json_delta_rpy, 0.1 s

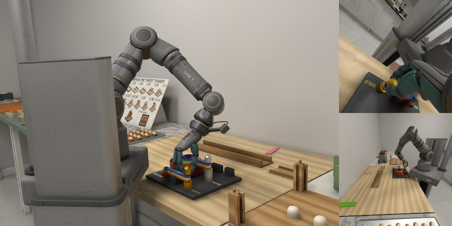R 61 -245 75, -2 0 -100, -53 85 2, 15, tips 14 24 104, 18 52 105, 4 52 105. Base. Camera -932 -373 444, 97 17 -19, 16 -99 -6

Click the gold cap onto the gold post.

{"arm": {"position": {"x": -0.2, "y": -0.1, "z": -1.2}, "grip": 0.01, "thumb": {"thumb_x": -0.4, "thumb_y": 2.1, "thumb_z": -0.5}, "index": {"index_x": -0.2, "index_y": -1.6, "index_z": -0.1}}}
